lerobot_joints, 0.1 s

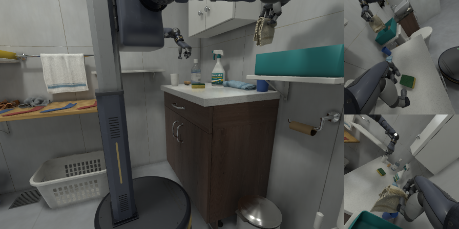R joints 75 42 -49 71 114 -85 -55, 596 -199 1181, 4 28 -96, 10 95 29, 0, tips 17 37 105, 18 58 108, 6 45 62, -10 43 56, -22 42 51. L joints 96 81 -99 108 120 -64 -57, 439 325 1063, 1 0 -100, -25 97 0, 24, tips 17 -20 106, 16 -75 108, 6 -43 74, -10 -40 66, -22 -39 59. Torso joints 771. Base. Camera -162 -812 1000, 38 89 -26, 91 -41 -3
{"right_j1.pos": 75.0, "right_j2.pos": 42.5, "right_j3.pos": -49.4, "right_j4.pos": 71.4, "right_j5.pos": 114.4, "right_j6.pos": -85.1, "right_j7.pos": -55.3, "right_grip.pos": 0, "right_thumb_x.pos": 16.9, "right_thumb_y.pos": 36.6, "right_thumb_z.pos": 105.3, "right_index_x.pos": 18.3, "right_index_y.pos": 58.2, "right_index_z.pos": 107.6, "right_middle_x.pos": 6.3, "right_middle_y.pos": 45.0, "right_middle_z.pos": 62.4, "right_ring_x.pos": -10.1, "right_ring_y.pos": 42.7, "right_ring_z.pos": 55.7, "right_little_x.pos": -21.8, "right_little_y.pos": 41.5, "right_little_z.pos": 51.1, "left_j1.pos": 96.3, "left_j2.pos": 81.4, "left_j3.pos": -99.4, "left_j4.pos": 107.6, "left_j5.pos": 120.4, "left_j6.pos": -63.6, "left_j7.pos": -57.3, "left_grip.pos": 25, "left_thumb_x.pos": 16.8, "left_thumb_y.pos": -19.6, "left_thumb_z.pos": 106.5, "left_index_x.pos": 16.3, "left_index_y.pos": -74.6, "left_index_z.pos": 107.7, "left_middle_x.pos": 6.4, "left_middle_y.pos": -43.3, "left_middle_z.pos": 74.4, "left_ring_x.pos": -9.9, "left_ring_y.pos": -40.0, "left_ring_z.pos": 65.8, "left_little_x.pos": -21.7, "left_little_y.pos": -39.4, "left_little_z.pos": 59.1, "t1.pos": 770.9, "forward.pos": 0.0, "left.pos": 0.0, "turn_left.pos": 0.0}

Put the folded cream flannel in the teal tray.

{"right_j1.pos": 74.9, "right_j2.pos": 44.1, "right_j3.pos": -49.1, "right_j4.pos": 68.7, "right_j5.pos": 115.4, "right_j6.pos": -87.3, "right_j7.pos": -58.6, "right_grip.pos": 0, "right_thumb_x.pos": 18.6, "right_thumb_y.pos": 46.5, "right_thumb_z.pos": 100.4, "right_index_x.pos": 20.4, "right_index_y.pos": 48.1, "right_index_z.pos": 102.0, "right_middle_x.pos": 6.3, "right_middle_y.pos": 45.0, "right_middle_z.pos": 62.4, "right_ring_x.pos": -10.6, "right_ring_y.pos": 42.5, "right_ring_z.pos": 55.9, "right_little_x.pos": -21.4, "right_little_y.pos": 41.5, "right_little_z.pos": 51.3, "left_j1.pos": 96.3, "left_j2.pos": 81.3, "left_j3.pos": -99.4, "left_j4.pos": 107.5, "left_j5.pos": 120.5, "left_j6.pos": -63.7, "left_j7.pos": -57.4, "left_grip.pos": 26, "left_thumb_x.pos": 16.5, "left_thumb_y.pos": -19.6, "left_thumb_z.pos": 107.2, "left_index_x.pos": 15.9, "left_index_y.pos": -74.9, "left_index_z.pos": 107.6, "left_middle_x.pos": 6.4, "left_middle_y.pos": -43.3, "left_middle_z.pos": 74.6, "left_ring_x.pos": -9.9, "left_ring_y.pos": -40.0, "left_ring_z.pos": 65.8, "left_little_x.pos": -21.3, "left_little_y.pos": -39.4, "left_little_z.pos": 58.7, "t1.pos": 770.9, "forward.pos": 0.0, "left.pos": 0.0, "turn_left.pos": 0.0}
